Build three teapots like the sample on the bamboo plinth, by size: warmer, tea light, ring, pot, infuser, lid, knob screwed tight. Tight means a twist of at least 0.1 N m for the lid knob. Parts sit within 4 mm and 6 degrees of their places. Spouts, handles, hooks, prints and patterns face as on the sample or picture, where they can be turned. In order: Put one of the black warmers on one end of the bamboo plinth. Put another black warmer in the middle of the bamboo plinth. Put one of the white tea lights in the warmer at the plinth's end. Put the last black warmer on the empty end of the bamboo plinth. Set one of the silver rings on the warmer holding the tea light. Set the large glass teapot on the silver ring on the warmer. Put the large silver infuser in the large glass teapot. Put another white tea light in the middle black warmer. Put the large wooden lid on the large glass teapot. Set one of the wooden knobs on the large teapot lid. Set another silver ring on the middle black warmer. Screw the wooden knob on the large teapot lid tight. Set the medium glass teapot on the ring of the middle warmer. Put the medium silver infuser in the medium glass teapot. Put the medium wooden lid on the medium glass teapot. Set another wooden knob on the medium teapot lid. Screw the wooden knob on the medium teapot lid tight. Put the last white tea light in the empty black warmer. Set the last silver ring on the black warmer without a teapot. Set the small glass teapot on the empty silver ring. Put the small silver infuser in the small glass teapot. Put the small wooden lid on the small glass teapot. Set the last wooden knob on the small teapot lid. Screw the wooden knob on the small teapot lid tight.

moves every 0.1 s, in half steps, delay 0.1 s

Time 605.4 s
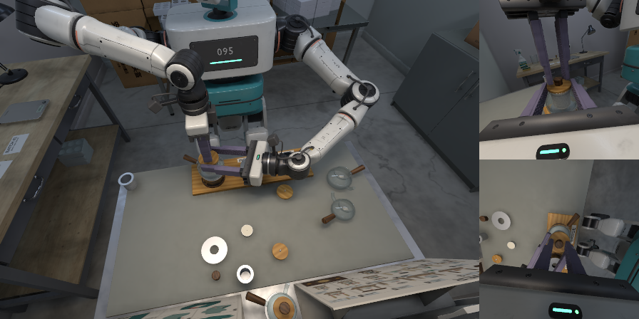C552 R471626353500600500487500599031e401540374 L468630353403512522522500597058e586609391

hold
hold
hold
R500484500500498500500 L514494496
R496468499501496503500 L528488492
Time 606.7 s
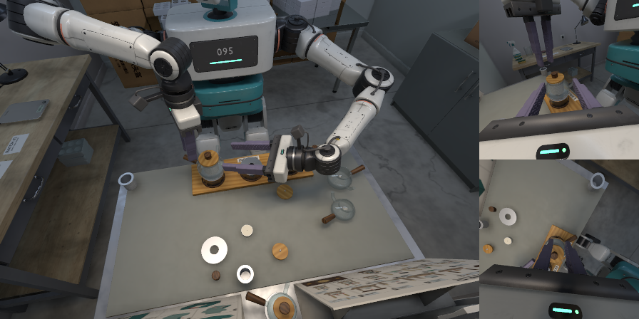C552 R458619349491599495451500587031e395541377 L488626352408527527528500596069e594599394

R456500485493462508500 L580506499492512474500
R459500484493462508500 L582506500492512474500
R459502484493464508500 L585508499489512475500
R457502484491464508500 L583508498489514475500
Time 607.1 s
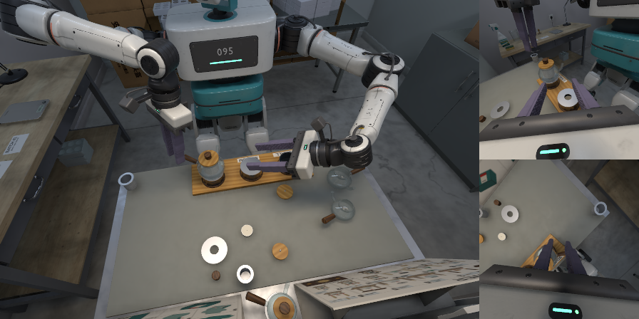C552 R449619346487598487428500570031e388542380 L506627352417546532537500593065e597590396

R459502484491464508500 L583508498489514475500e504470506
R459502484492464506500 L583508498489512475500e506468506
R459502484492464506500 L585508497487512475500e506472506
R461502485490464505500 L583510496487512475500e504474506
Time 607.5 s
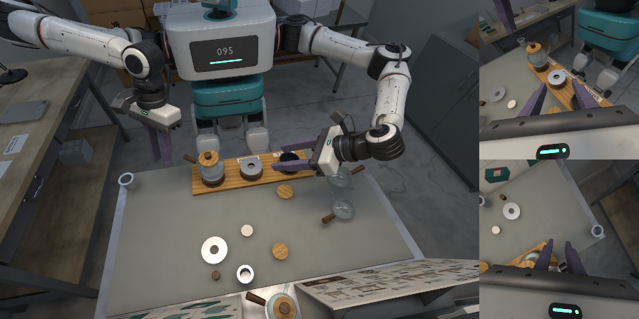C552 R440620342488596477412500547031e378545384 L524629351430563535545500589065e599584398

R461504485491464503500 L583510498487512477500
R461504485491464503500 L585506497487512477500
R463504485489462503500 L585506497487512477500
R463506485489462503500 L584510494487512477500
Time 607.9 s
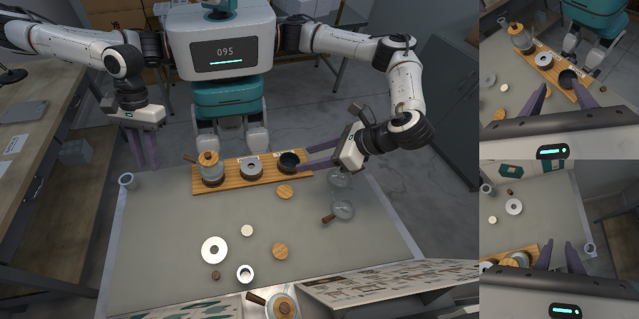C552 R431620339493594467402500521031e367552390 L543631351446577533553500585065e601579400

R463508484489464501500 L584512494484512478500
R465512484489464501500 L582512494484512478500
R470518488490464499500 L575516496485512480500e512484521
R478522490492468499500 L565520496487510483500e511490516
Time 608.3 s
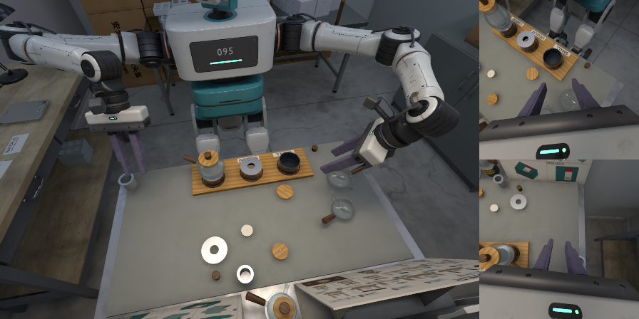C552 R423622335503591458400500493031e356564400 L562633349463588528560500580065e603577404

R487522496494474500500 L543520498490508486500
R497518497494482500500 L524522498492506491500
R500510500496490499500 L509514499
hold
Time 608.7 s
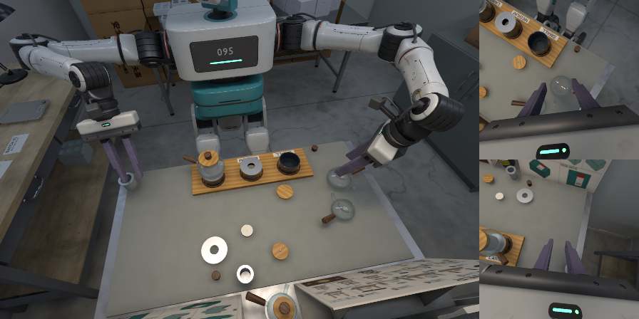C552 R420627334512588455404500473031e350573407 L572637349473594523565500576065e605576407

R500500500 L500500500
hold
hold
hold
L500516500
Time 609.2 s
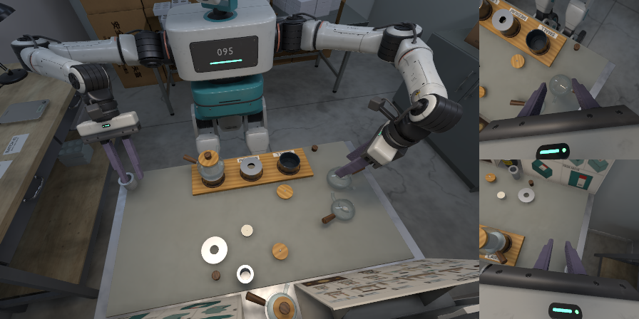C552 R420627334513588455404500472031e350574408 L572638349474594522566500576065e605576407

L500532500
L500534500
L500524500
L500516500
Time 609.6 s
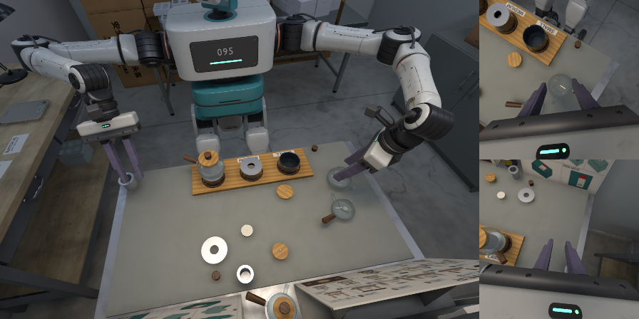C552 R420627334513588455404500472031e350574408 L572644349474594522566500576065e606578407

L500510500
hold
L500500500501500498500
L500500500501500498478
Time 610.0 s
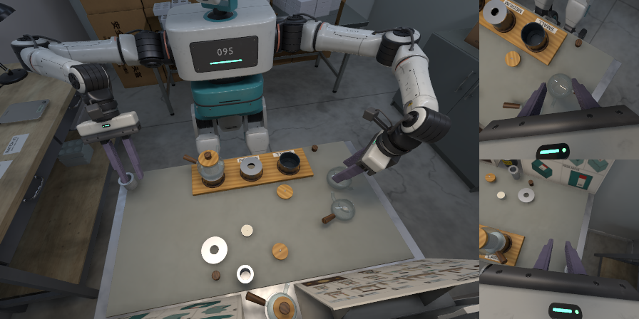C552 R420627334513588455404500472031e350574408 L572645349474594522565500576065e606579407

hold
hold
hold
hold
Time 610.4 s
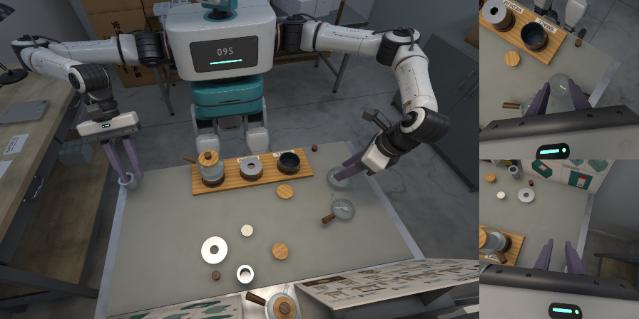C552 R420627334513588455404500472031e350574408 L572645349474594523566500576047e605579407

hold
R495494503506504502535 L500486500500494500496
R489488507509506503500 L498472499500488500500
R478490516513508504500 L496462499500478500500
R465500524518510504500 L492460497500470500500
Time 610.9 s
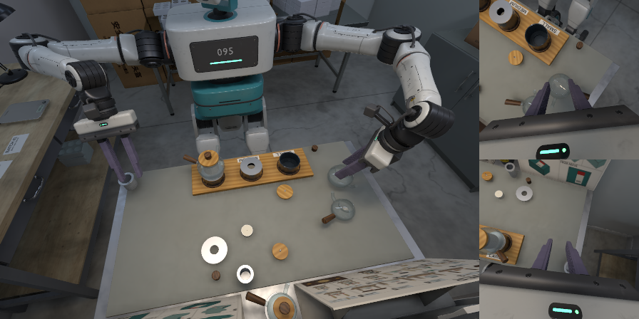C552 R418626335511590459403500475046e350572407 L572642349473594521560500580047e606578408

R456510530520512504500 L486458497499464502500
R451516532521514505500e496500511 L481462500499464502500
R452520530524516504500e497500508 L475466500500464500500
R456526530524516504500 L468472502500464500500
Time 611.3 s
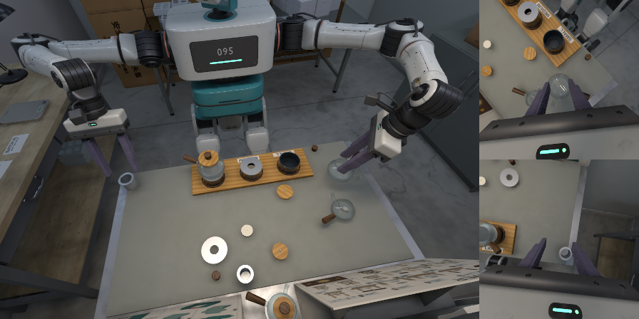C552 R409628342505596472401500484066e350573409 L569633348468594513537500593047e608575412

R461536527524514504500 L463478502500464500500
R469540523525514502500 L461482504502464501500e506486519
R480542516523514501500 L459484503501462503500
R490542511520512503500 L459488503500462500500
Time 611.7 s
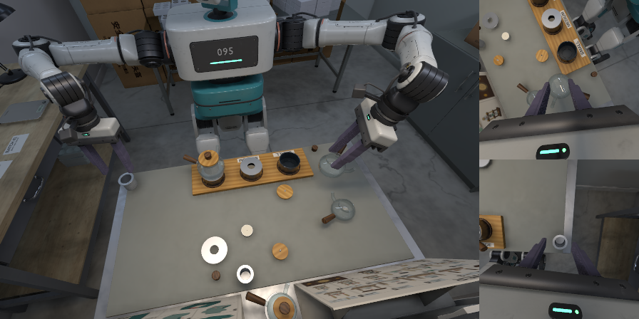C552 R401636347501600490400501496066e349574409 L560629349466594504510500599047e610573416

R497532508514508503500 L459492503500464500500
R499522504508506501500 L459492503500464500500
L458492505500464500500
R500502500 L458494505500464500500
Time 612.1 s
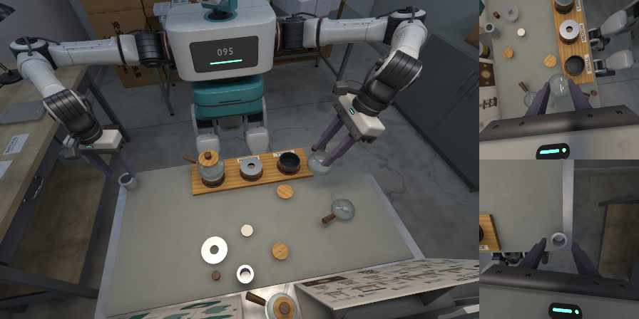C552 R400642349500600500400500502066e351573405 L551627350467594494482500598047e611571418

R501500498500500500500 L459496503501462503500
L459496503501462503500
R500500500 L458496505500464500500
L458498505500464500500
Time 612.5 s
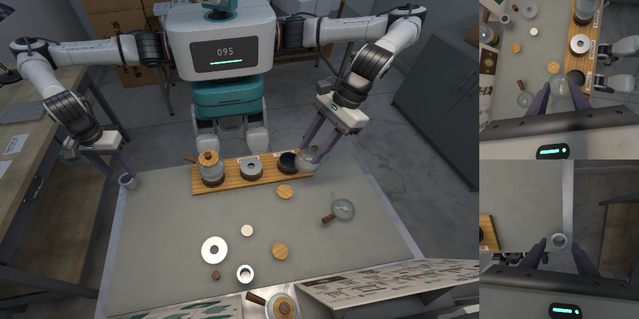C552 R400642348500600500400500502066e351573405 L542626351469594485455500590047e610570419

L461498504500464500500e489478488
Re498506499 L461498504499464502500e485476487
L458498505499462502500
L460498506502462501500
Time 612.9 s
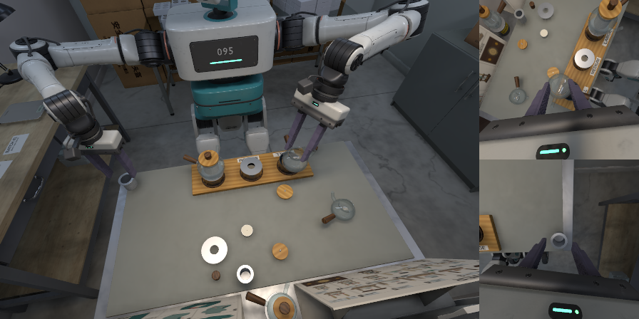C552 R400642348500600500400500502066e351574405 L533625352475594477433500574047e608565416

L461498504500464500500
L461498504500464500500
L460500506500462500500
L460500506500462500500
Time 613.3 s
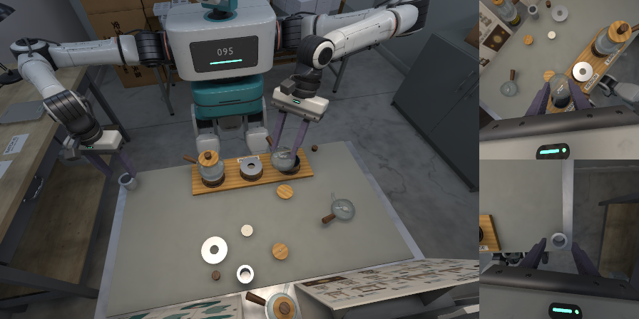C552 R400642348500600500400500502066e351574405 L524625353482594471415500552047e603560410

L462500506499464502500
L462500506499464502500e451464469
L461502508502462501500
L460500508500462500500
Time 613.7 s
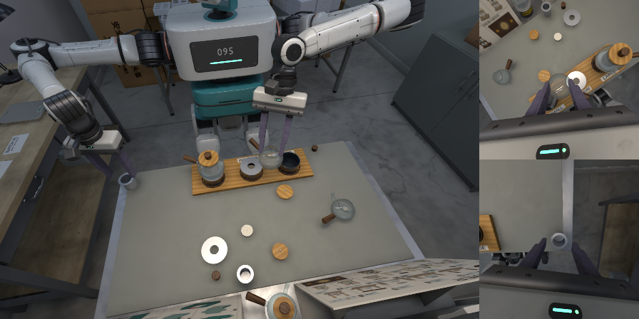C552 R400642348500600500400500502066e351574405 L516625354491594467404500527047e593553403

L460502506500464500500
L462502506499464502500
L464506507499464502500
L466508508500468500500
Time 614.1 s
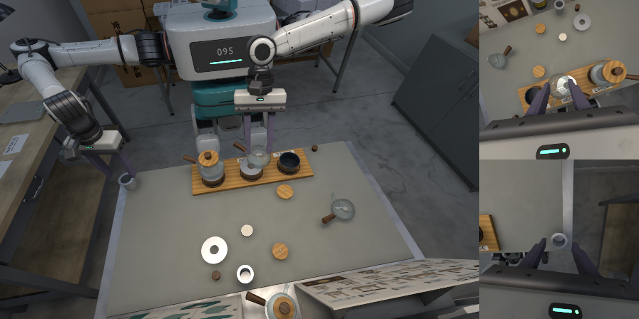C552 R400642348500600500400500502066e351574405 L507626355500594466400500499047e580546395

L477510505500474500500
L487512502499482502500
L496508501
L500502500500498500500
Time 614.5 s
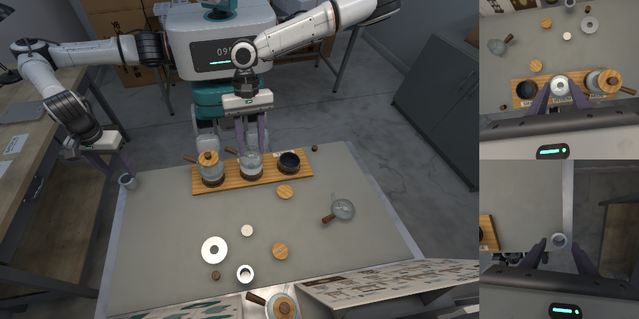C552 R400642348500600500400500502066e351574405 L503628356506594466402500482047e570544391

hold
hold
hold
R500514500 L500510500
R500528500 L502518501
